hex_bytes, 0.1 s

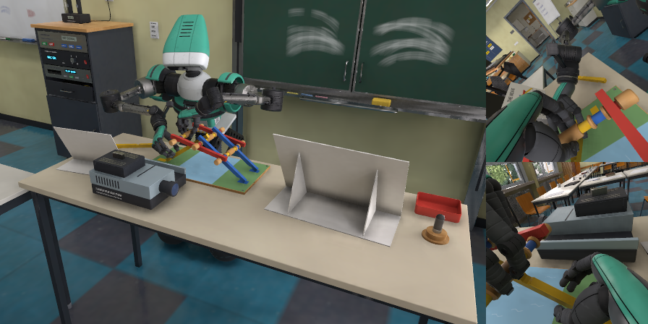R -272 665 1517, 68 64 -34, -44 -1 -90, 27, tips 15 26 124, 23 68 125, 7 67 125, -10 41 60, -22 40 55. L -217 581 1526, -18 98 8, 88 19 -43, 16, tips 15 -30 124, 24 -61 125, 6 -61 125, -10 -43 56, -22 -42 51. Base. Camera 715, 1 42 91, 100 -2 0

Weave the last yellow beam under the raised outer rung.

81E8007858117F57FEB7E8008008008008008008008008008017FB80E800800800800800800800800800FC7800800800800800800800800800800800800800800800800800800
